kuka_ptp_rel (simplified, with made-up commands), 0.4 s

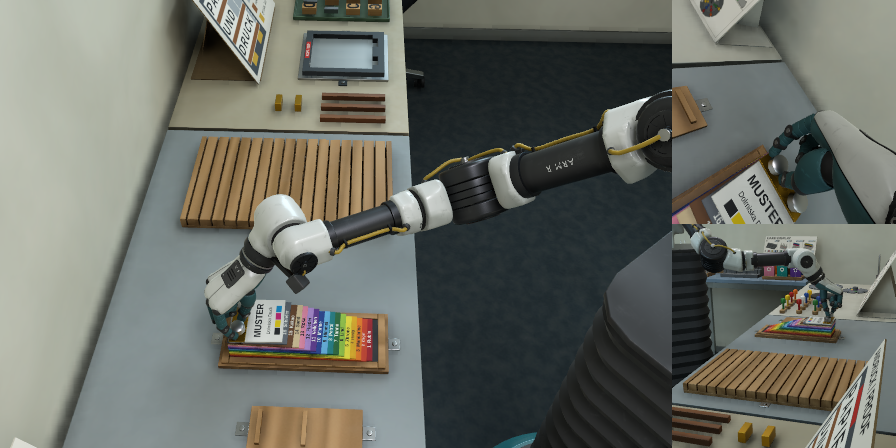R joints 16 42 70 43 -54 -4, 489 -560 888, 0 0 -100, 98 -17 0, 2, tips 2 35 125, 29 58 125, 7 45 70, -10 41 62, -22 41 56. Torso joints 438. Base. Camera 747 57 1853, -41 -54 -74, -79 61 0

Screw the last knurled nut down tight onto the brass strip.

GRIP(0.0)
SET_thumb({thumb_x 5.2, thumb_y -1.1, thumb_z -0.9})
SET_index({index_x -2.8, index_y 1.3, index_z -0.4})
